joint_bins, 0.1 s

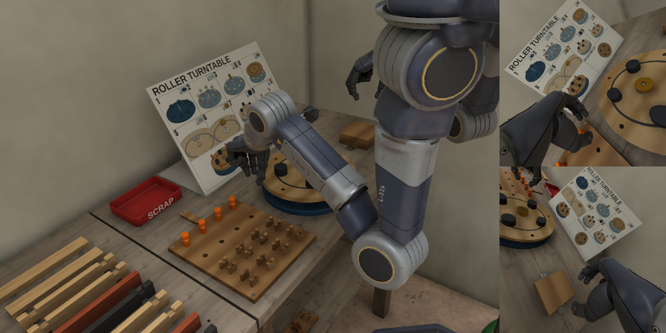R joints 35 17 -3 111 35 -106 -47, 420 -291 933, 0 0 -100, 84 54 0, 42, tips 15 18 124, 24 75 125, 6 75 125, -10 40 66, -22 39 60. L joints 51 7 -53 115 16 -81 -16, 447 160 899, 6 1 -100, -92 39 -5, 27, tips 15 -25 124, 23 -68 126, 7 -68 125, -10 -40 66, -21 -39 59. Torso joints 614. Base. Camera -106 714 1413, 61 -59 -53, -74 -67 -9

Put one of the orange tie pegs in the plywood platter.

128 128 128 128 128 127 128 112 128 128 128 128 128 128 128 128 128 128 128 128 128 128 128 133 130 127 120 132 137 121 74 128 128 128 128 128 128 128 128 128 128 128 128 128 128 128 127 128 128 128
